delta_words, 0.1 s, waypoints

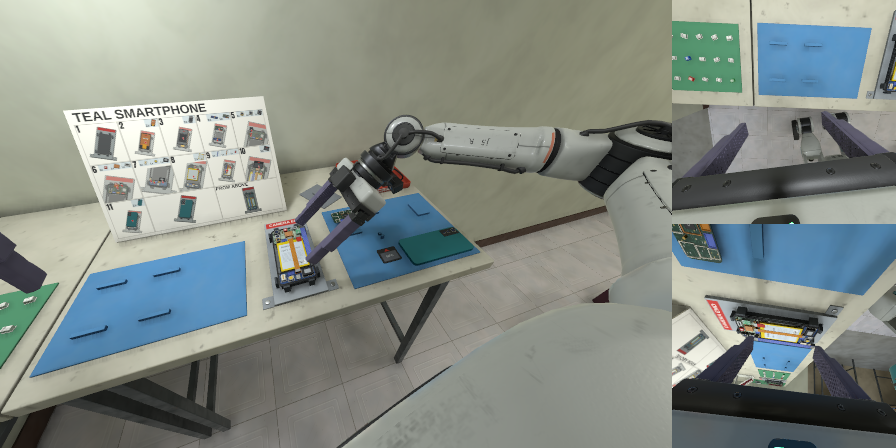R -59 330 326, -67 71 -22, 31 0 -95, 104. L -385 199 104, 0 100 0, 88 0 48, 128. Head -28 42. Camera 407, 0 67 74, 100 0 0

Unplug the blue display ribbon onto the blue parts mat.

R right 23 down 2 near 2 tipright 1 close 3 L right 0 tipaway 0 E503500
